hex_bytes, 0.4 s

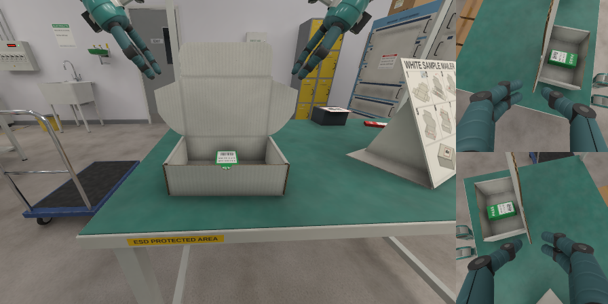R 174 -1 431, -46 87 18, 22 -8 97, 30, tips 0 -24 146, 12 23 147, -12 22 146. L -180 -1 429, 46 87 19, 24 8 -97, 29, tips 0 23 145, 12 -23 146, -12 -23 146. Base. Head 0 26. Camera 238, 0 43 90, 100 0 0

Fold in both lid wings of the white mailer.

8187D2A588387E5853C308008008008008008008008008007E187BA497CA7EB7C6C40800800800800800800800800800800800800800800
